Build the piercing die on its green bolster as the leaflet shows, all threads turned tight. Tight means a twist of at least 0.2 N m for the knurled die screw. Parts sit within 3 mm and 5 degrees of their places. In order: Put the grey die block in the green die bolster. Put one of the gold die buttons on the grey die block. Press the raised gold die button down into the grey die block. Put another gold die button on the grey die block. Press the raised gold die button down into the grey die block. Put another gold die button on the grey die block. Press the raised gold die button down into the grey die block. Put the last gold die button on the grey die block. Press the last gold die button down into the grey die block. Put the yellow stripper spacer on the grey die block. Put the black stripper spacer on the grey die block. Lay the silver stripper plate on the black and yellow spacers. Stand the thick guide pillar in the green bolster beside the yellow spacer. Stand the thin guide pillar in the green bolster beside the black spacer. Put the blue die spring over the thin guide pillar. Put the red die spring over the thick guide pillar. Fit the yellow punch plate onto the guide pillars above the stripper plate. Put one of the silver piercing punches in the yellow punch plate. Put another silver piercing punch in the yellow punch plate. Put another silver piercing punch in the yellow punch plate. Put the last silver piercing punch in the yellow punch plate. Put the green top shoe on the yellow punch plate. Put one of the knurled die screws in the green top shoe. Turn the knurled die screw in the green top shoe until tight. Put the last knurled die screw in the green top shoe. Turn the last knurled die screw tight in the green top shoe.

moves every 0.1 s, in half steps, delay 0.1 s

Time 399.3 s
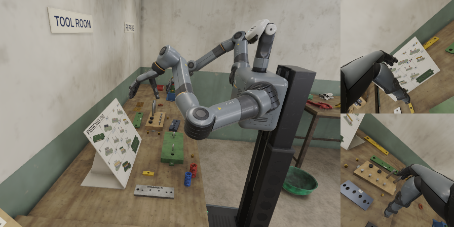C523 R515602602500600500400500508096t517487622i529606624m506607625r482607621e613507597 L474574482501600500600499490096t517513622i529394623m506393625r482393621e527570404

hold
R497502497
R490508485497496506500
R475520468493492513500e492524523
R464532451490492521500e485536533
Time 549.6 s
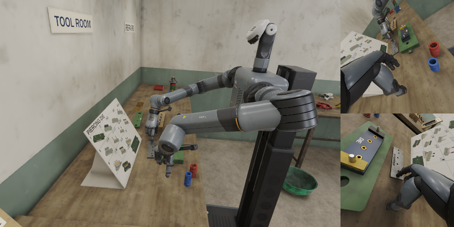C523 R482652529503599512470512405055t517500623i528599624m506544575r487540567e558587594 L503632424500600501528501404064t516494624i527414625m506413624r487460566e576541366

R488510541i499484501
R493510530
Ri499486501
hold
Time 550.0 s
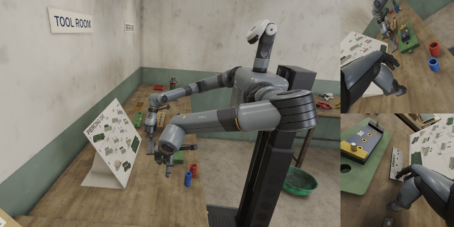C523 R480653535503599512470513405052t517500623i528593625m506544575r487540567e559587595 L502632424500600501528501404064t516494624i527414625m506413624r487460566e576541366

hold
hold
R500510508i499493501
hold
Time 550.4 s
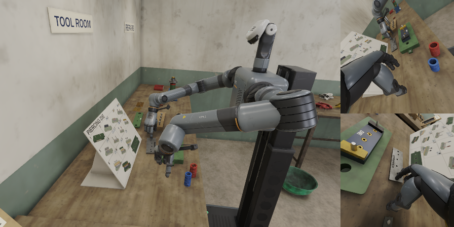C523 R480652536503599512470513406050t517500623i527588625m506544575r487540567e559586595 L502632424500600501528501404064t516494624i527414625m506413624r487460566e576541366

Ri500497500
Ri500499500
Ri500501500
Ri500502500 L499500501
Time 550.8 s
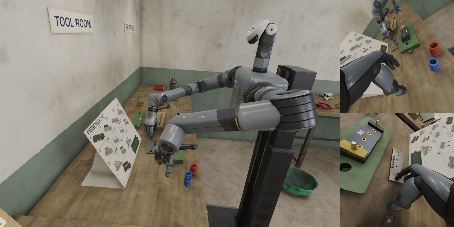C523 R479652536503599513470513406049t517500623i527586626m506544575r487540567e559586595 L502632424500600501528501404064t516494624i527414625m506413624r487460566e576541366

R501502504i500503500 L492498506501496499500
R501490501i501504500 L480494514501492499500
R503468506503502500500i501504499 L462490530500484500500
R503446514500506500500 L444484546500476500500
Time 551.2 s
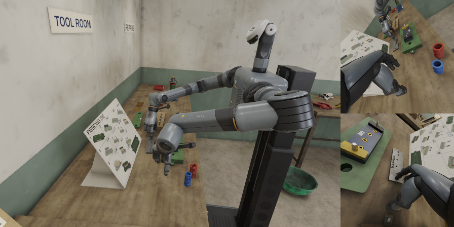C523 R480651536504599513470514406051t517500623i527590626m506544575r487540567e559586595 L500632426501600501532501405064t516494624i527414625m506413624r487460566e575542366

R510444532499516501500i500502499 L433478558501468501500
R516452549497524500500i500502500e540466542 L426474562501464501500e449524515
R522462563496530501500 L423474565500464503500
R524464570494532503500 L420474565500464503500
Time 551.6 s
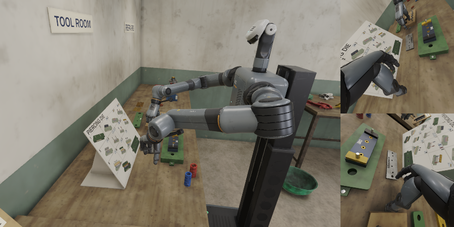C523 R482640544504599512457512410052t517500623i528593625m506544575r487540567e564580602 L485627438501600502553501415064t516494624i527414625m506413624r487460566e566547368

R525468572496534501500 L422476564501464501500
R525468572496534501500 L425478563501464501500
R525476572494534503500 L436486566500464503500
R527484573496534504500 L452496570501462504500
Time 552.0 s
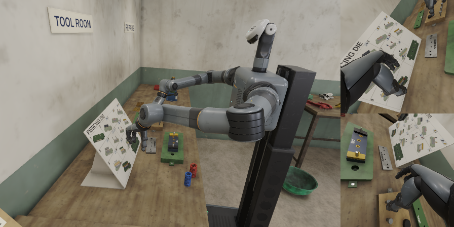C523 R487633560505600507436508424053t517500623i528594625m506544575r487540567e578573611 L468622452501600502573501432064t516494624i527414625m506413624r487460566e553554374

R528490577497534503500 L477514575501462504500
R528496577497534503500 L503532581500464503500
R528500577496534504500 L523546583500464503500e465560544
R527500576496534504500 L530552584500464503500e467564551
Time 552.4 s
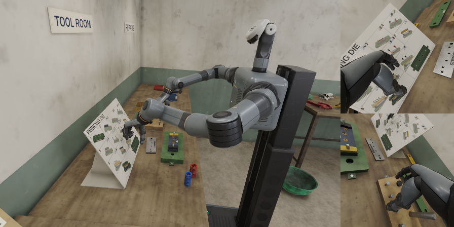C523 R493631576503600503419504442053t517500623i528594625m506544575r487540567e591563616 L465626468499600502589502454064t516494624i527414625m506413624r487460566e543564382

R524500565497530503500 L530550584501464501500e467564560
R518500551500522503500 L528550586501464501500
R509500531500514503500 L528552586500464503500
R504500513 L530552587500464503500
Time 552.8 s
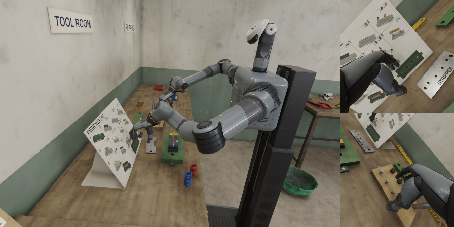C523 R497631588501600501409501459052t517500623i528594625m506544575r487540567e600553617 L471637487497600501598503479064t516494624i527414625m506413624r487460566e535578395

L530552582501464501500
L527548576501468501500e487544591
L519542558499476501500
L512530537499486501500
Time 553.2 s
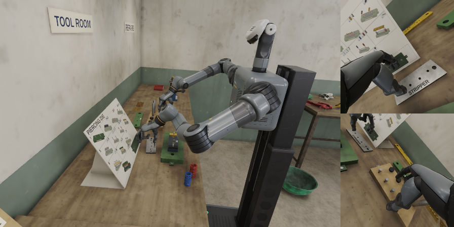C523 R497631589500600501408501460052t517500623i528594625m506544575r487540567e601552617 L477648504496600501600504504064t516494624i527414625m506413624r487460566e531590414

L507518515501492501500
L504508504
L500502500500500500500
hold
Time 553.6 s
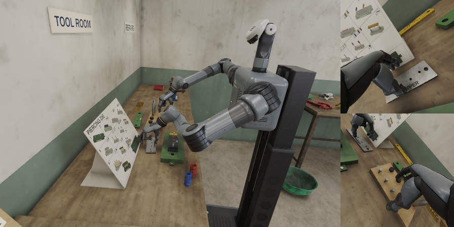C523 R497631589500600501408501460052t517500623i528594625m506544575r487540567e601552617 L478651507495600501599505509064t516494624i527414625m506413624r487460566e531594421

Lt500503500i500503500m500503500
Lt501512501i499513500m500511501
Lm500511500
Lt500513498m500510500
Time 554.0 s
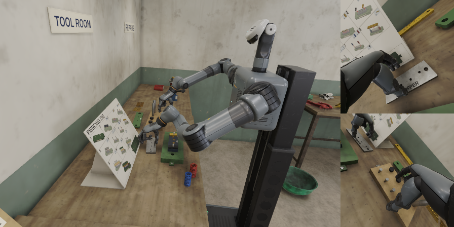C523 R497631589500600501408501460052t517500623i528594625m506544575r487540567e601552617 L478651507495600500600505509064t516498624i527417625m506417625r487460566e531594421

Lt500507498
hold
hold
hold
hold
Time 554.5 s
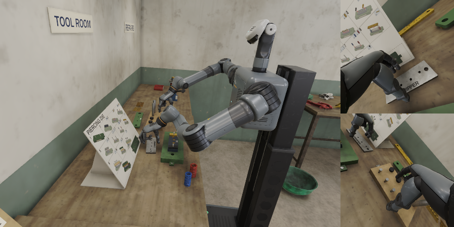C523 R497631589500600501408501460052t517500623i528594625m506544575r487540567e601552617 L478651507495600500600505509067t517510623i526426625m506427625r487460566e531594421

hold
L501504499
L501508499
L501514499
L501520501
L501524501
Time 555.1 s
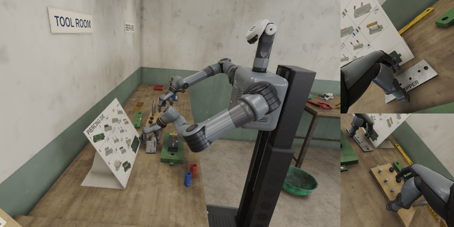C523 R497631589500600501408501460052t517500623i528594625m506544575r487540567e601552617 L478653507495600500600505509067t517510623i526426625m506427625r487460566e531594421

L501522499
L500518497
L500512500
hold
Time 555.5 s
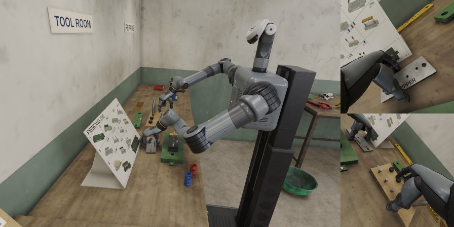C523 R498631589500600501408501460052t517500623i528594625m506544575r487540567e601552617 L478657507495600500600505509068t517511622i526426625m506427625r487460566e532596422

Lt501497501i500501500
Lt501495501m500499500
Lt501492502
Lt500493502i500503500m500503500
Lt500490501i499505500m500505500
Li499506500
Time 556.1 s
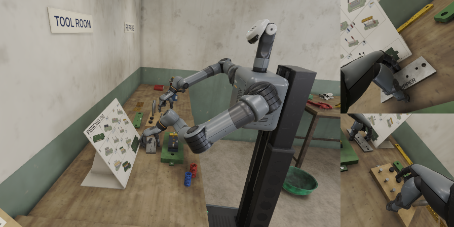C523 R498631589500600501408501460052t517500623i528594625m506544575r487540567e601552617 L478657507496600501600504509067t516510622i526427625m506427624r487460566e532596422

L501512499i499506500m500505500
L500512497t501490501i499507499m500505500
Lt501491501i500504500m500501500
L497512497497500503500t501491501i500501500m500499500
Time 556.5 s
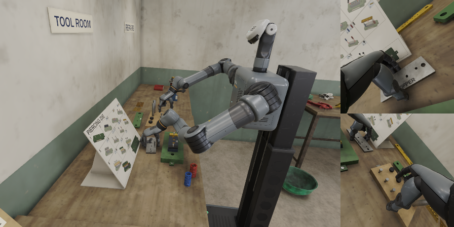C523 R498631589500600501408500460052t517500623i528594625m506544575r487540567e601552617 L478657507496600501600504508058t516506623i525432625m506432625r487460566e532596422

hold
Lm500499500
hold
L497514497
hold
Lt501490502i500505499m500504499
Lt501474501i499512496m500511496r500499498
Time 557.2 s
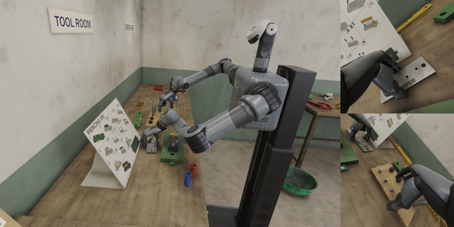C523 R498631589500600501408500460052t517500623i528594625m506544575r487540567e601552617 L479656507496600500600504508056t516504623i525433625m506431625r487460566e532596422

Lt502459498i498519494m500516493r500500497
Lt503453496i499518493m500515493
L497512494499500504500m500513494r500500497
Lt504455496r500500497
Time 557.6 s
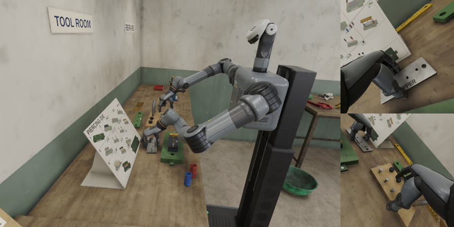C523 R498631589500600501408500460052t517500623i528594625m506544575r487540567e601552617 L479657508497600500600503508050t515503623i525437624m506436623r487460564e532596423

L496512496
Lr500500497
hold
hold
Lm500513495r500499498
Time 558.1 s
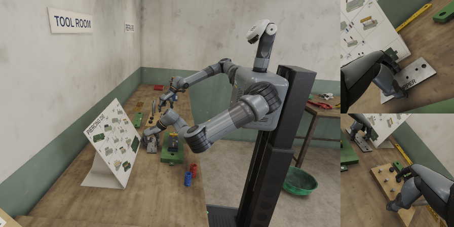C523 R498631589500600501408500460052t517500623i528594625m506544575r487540567e601552617 L479657508497600501600503508050t515503623i525437624m506436623r487460559e532596422

hold
hold
Lr500499499
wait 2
Lt500505500i501492499m500492499r500499499
Lt501503500i501493499m500492498
Lt501497502i501493499
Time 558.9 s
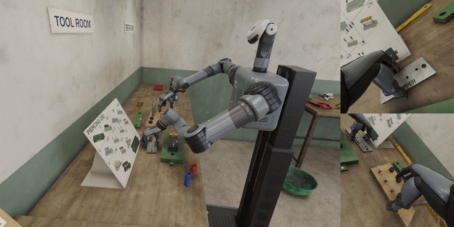C523 R498631589500600501408500460052t517500623i528594625m506544575r487540567e601552617 L478656508497600501600503508054t516504624i525434623m506434623r486457557e532596422

Lt501498501i501490500m500491500
Lt500496501i500495501m500495501
Lt500503498i500498501m500498502
Lt499507497m500501501
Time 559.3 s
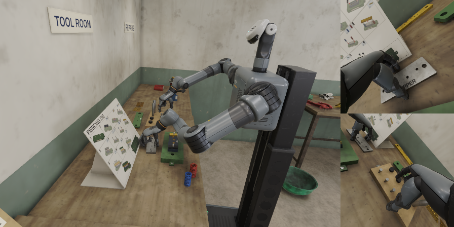C523 R498631589500600501408501460052t517500623i528594625m506544575r487540567e601552617 L478656507496600500600504508065t516506624i526425623m506424622r486457556e532596422

Lt500507497
Lt501500500i500501500m500501500
Lt501495502
R500500500 Lt501495502
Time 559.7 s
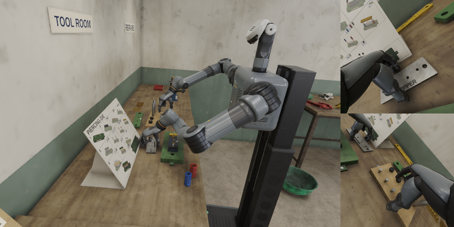C523 R497631589500600501408501460052t517500623i528594625m506544575r487540567e601552617 L478657507496600500600504508068t516510622i526426624m506425623r486457556e532596422

Lt501495502
Lt501495501
L501510499
L501506499t502495501
L501502501499502501500
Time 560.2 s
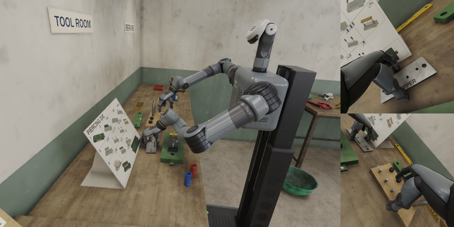C523 R498631589500600501408501460052t517500623i528594625m506544575r487540567e601552617 L478657507496600500600504508065t516507623i526427624m506426623r486457556e532596422

L502502507
L500504511499502501500t501495502
L502508510499504501500t502495502e496496510
L502514507
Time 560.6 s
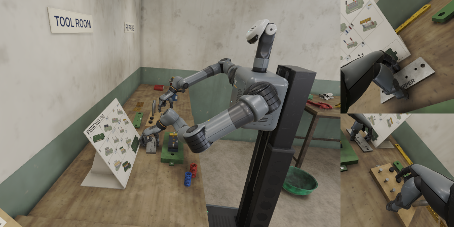C523 R498631589500600501408501460052t517500623i528594625m506544575r487540567e601552617 L478656508497600500600503507062t516505624i526427624m506426623r486457556e532596423

L500516503t502505497
L501516501t501512495
Lt500517493
Lt500512496
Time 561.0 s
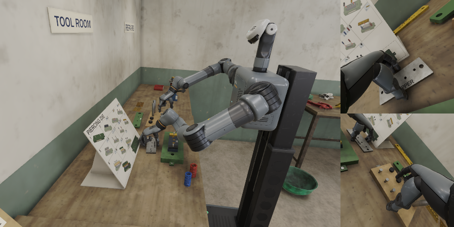C523 R498631589500600501408500460052t517500623i528594625m506544575r487540567e601552617 L478657509497600500600503505064t514507623i526427624m506426623r486457556e531595424

Lt500500501
Lt502486505i500500501m500501501r500503510
Lt502482504i500502501m500503501
Lt502485503
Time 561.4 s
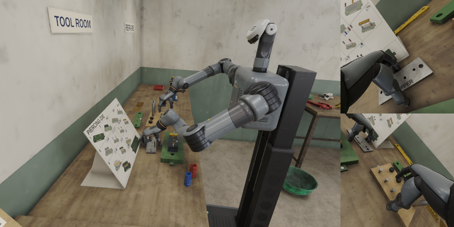C523 R498631589500600501408501460052t517500623i528594625m506544575r487540567e601552617 L478657509495600500600505505075t515517620i526427623m506426623r486457557e532595424

Li500504500m500504500
Lt502489502i500504500m500504500
Li500505500m500504500
Lm500504500
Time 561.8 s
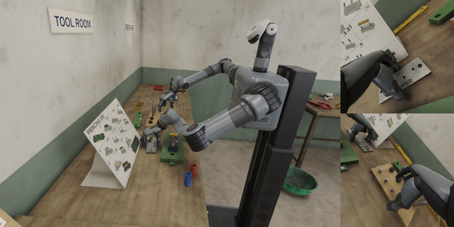C523 R498631589500600501408500460052t517500623i528594625m506544575r487540567e601552617 L479657510497600500600503505063t515507622i526427625m506430624r487460566e532595424

Lt501491501i500505500m500499500
Li499505500
Li499506500
Lt501492501i499506500
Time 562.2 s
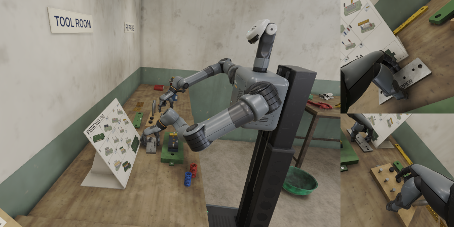C523 R498631589500600501408500460052t517500623i528594625m506544575r487540567e601552617 L479656510497600500600503505058t516505623i526430625m506430624r487460566e532595424

Li499507499
Lt501492501i499508499
Li499509499
Li500503499
hold
Lt502483501i499510497m500506498r500500499
Lt502468500i499518495m500513496r500500497
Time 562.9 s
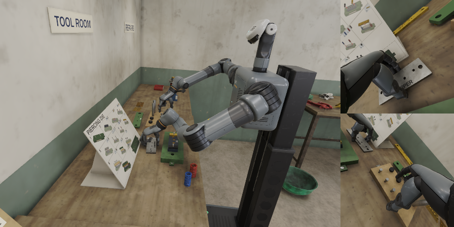C523 R498631589500600501408500460052t517500623i528594625m506544575r487540567e601552617 L478656510496600500600504505055t516503623i525433625m506430624r487460566e532595424

Lt503455496i498524492m500517493
Lm500514494r500500497
Lt504455495r500500497
hold
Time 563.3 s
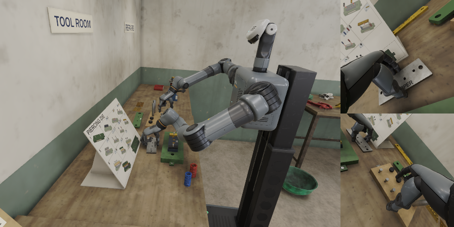C523 R498631589500600501408500460052t517500623i528594625m506544575r487540567e601552617 L479656510497600500600503505050t515502623i525436625m506435623r487460563e532595424

Lr500500497
hold
Lm500513495r500499497
hold
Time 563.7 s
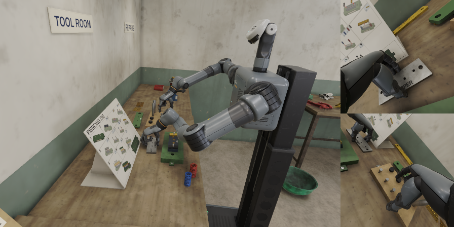C523 R498631589500600501408500460052t517500623i528594625m506544575r487540567e601552617 L479656510497600500600503505050t515502623i525436625m506435623r487460560e532595424

hold
L497514494r500499499
L497510494
L499506496
L499502496r500499499
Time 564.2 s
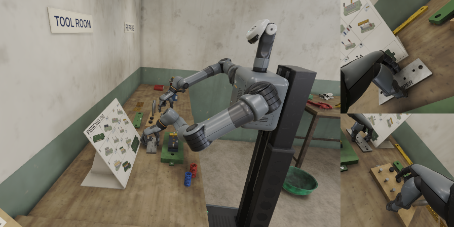C523 R498631589500600501408500460052t517500623i528594625m506544575r487540567e601552617 L479656510497600500600503505050t515501623i525435625m506435623r487458557e532595424

L497496494
L497492494
L497486497
L500482500
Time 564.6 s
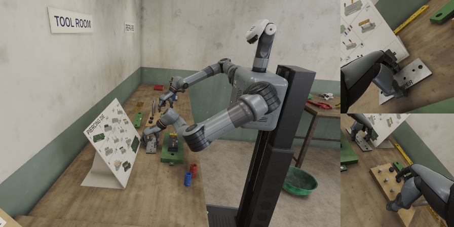C523 R497631589501600501408501460052t517500623i528594625m506544575r487540567e601552617 L478656509497600499600503505050t515501623i525435625m506434624r486457557e532595424

L501482501
hold
L501490501
hold
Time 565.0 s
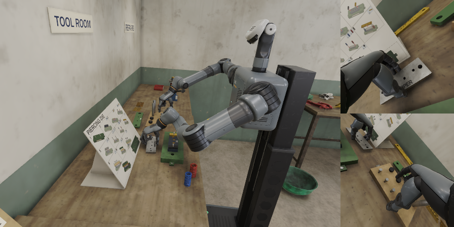C523 R497631589500600501408501460052t517500623i528594625m506544575r487540567e601552617 L478654509496600499600504505050t515500623i525435625m506434624r486457557e531595423

L500490500
L500480500499500499500
L504466501497500497500
L511450500496504499500e489480495
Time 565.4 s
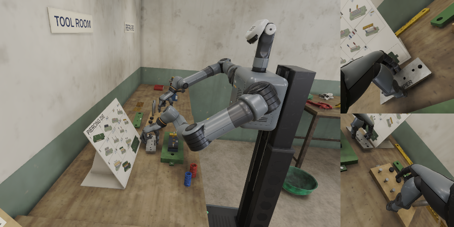C523 R497631589501600501408501460052t517500623i528594625m506544575r487540567e601552617 L478652509496600499600504505050t515500623i525435625m506434624r486457557e531594423

L520440500496506499500e487476490
L524438498496508499500e489476489
L530444498496510499500e491480489
L530458498496508499500e496486490
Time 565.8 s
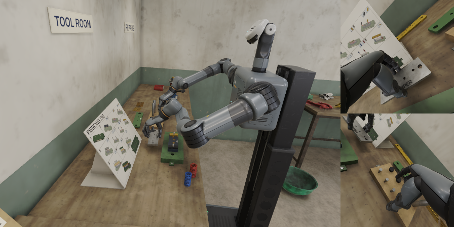C523 R497631589501600501408501460052t517500623i528594625m506544575r487540567e601552617 L482641509497600496600503500049t515500623i525435625m506434624r486457557e529590421

L524470498497506500500i498524491e497490492
L514484500499504499500
Lt504459492i498522492m500515494
L500508500t502480492i499512498m500515497
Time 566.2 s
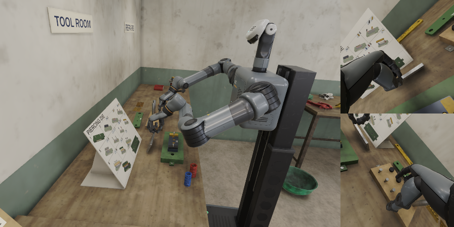C523 R498631589500600501408501460052t517500623i528594625m506544575r487540567e601552617 L486635509497600494600503496000t518465621i524454619m506447619r486457557e528588419

L499508499500500500500t499509503i501488506m500491507r500502510
Lt500505503i501493504m500492507
Lt500503503i500495503m500495506
Lt500498501m500502501r500500503
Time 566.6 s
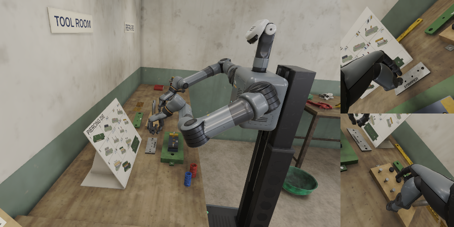C523 R497631589500600501408501460052t517500623i528594625m506544575r487540567e601552617 L486636509497600494600503496007t517469623i524447624m506445624r487460565e528588419

L500500500t500494500m500504500
Lt500506500i501493501m500492500
Lt500525500i501493501m500492500
Lt501533501i501493501m500492499
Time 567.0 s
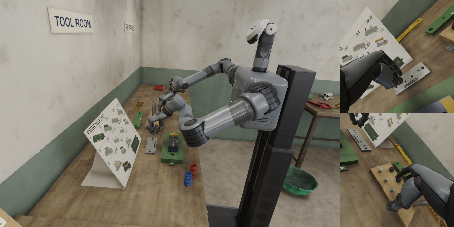C523 R497631589500600501408501460052t517500623i528594625m506544575r487540567e601552617 L486636509497600494600503496002t517466624i524448625m506447625r487460567e528588419

Lt502530500i501493501m500494500
Lt502520499i501493500
Lt500516498i501493500
Lt499514497
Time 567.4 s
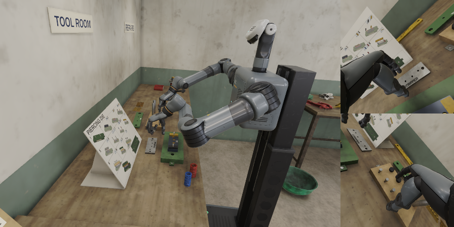C523 R497631589500600501408501460052t517500623i528594625m506544575r487540567e601552617 L486636509497600494600503496050t519503624i525437626m506437624r487460567e528588419

Lt499512497i500500499m500499500
hold
hold
hold
